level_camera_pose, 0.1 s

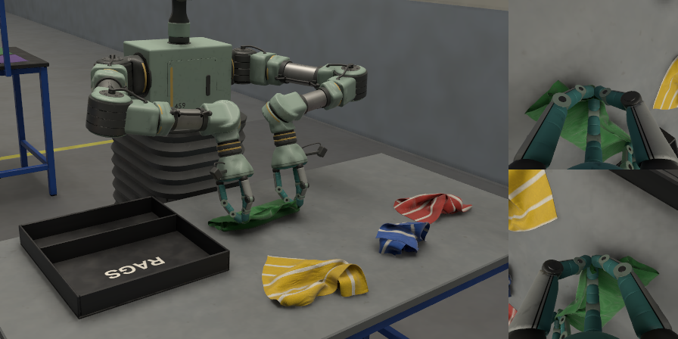R -6 601 1325, 22 93 -30, -55 38 75, 1, tips 0 -11 145, 6 1 147, -7 3 148. L 134 603 1434, 22 93 -30, 55 -37 -75, 1, tips 0 10 146, 7 -3 147, -9 -4 147. Base. Camera 655, 1 34 94, 100 -4 0
R498650581522593470445538575001t500500500i500500500m500500500 L534651609522593470555463425001t500500500i500500500m500500500 B500500500

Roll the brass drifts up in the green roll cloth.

R499650581522593470445538575033t500523485i467484470m533482471 L534651608522593470555463425033t500476484i467518471m533518472
